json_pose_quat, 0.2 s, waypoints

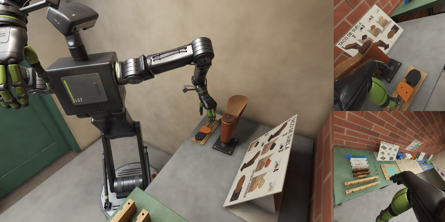R 425 35 608, 0 0 -100, 100 0 0, 96, tips 15 -12 123, 21 106 124, 4 106 125, -13 107 122, -28 104 102. L 24 579 127, 3 -1 -100, -93 -37 -2, 74, tips 15 -2 124, 24 -91 126, 6 -91 126, -10 -40 66, -21 -39 59. Base. Camera 831 333 781, -82 2 -58, 9 99 -10
{"right": {"position": [0.425, 0.035, 0.608], "rotation": [0.000, -0.707, -0.707, 0.001], "gripper": 0.096, "thumb": [0.015, -0.012, 0.123], "index": [0.021, 0.106, 0.124], "middle": [0.004, 0.106, 0.125], "ring": [-0.013, 0.107, 0.122], "little": [-0.028, 0.104, 0.102]}, "left": {"position": [0.024, 0.579, 0.127], "rotation": [0.003, -0.828, 0.561, -0.014], "gripper": 0.074, "thumb": [0.015, -0.002, 0.124], "index": [0.024, -0.091, 0.126], "middle": [0.006, -0.091, 0.126], "ring": [-0.010, -0.040, 0.066], "little": [-0.021, -0.039, 0.059]}, "base": [0.000, 0.000, 0.000]}

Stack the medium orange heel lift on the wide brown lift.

{"right": {"position": [0.425, 0.035, 0.607]}, "left": {"position": [0.023, 0.578, 0.103], "rotation": [0.003, -0.889, 0.458, -0.013], "thumb": [0.015, -0.003, 0.124], "middle": [0.006, -0.091, 0.125], "little": [-0.021, -0.039, 0.060]}}
